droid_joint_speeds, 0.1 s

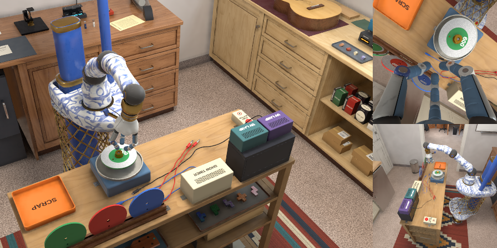R joints 15 46 -5 41 -8 101 -103, 563 -202 273, -16 -15 -98, 9 98 -16, 20, tips 0 -18 146, 16 9 146, -16 9 146. Torso joints 542. Base. Camera 1575 -841 1385, -55 53 -64, 66 75 5

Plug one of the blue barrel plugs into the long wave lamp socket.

[0.04, -0.07, 0.00, 0.11, 0.05, -0.06, 0.02, 0.86, 0.000, 0.000, 0.000, 0.000, 0.000, 0.000, 0.000, 0.000, 0.000, 0.000, 0.000, 0.000, 0.00]
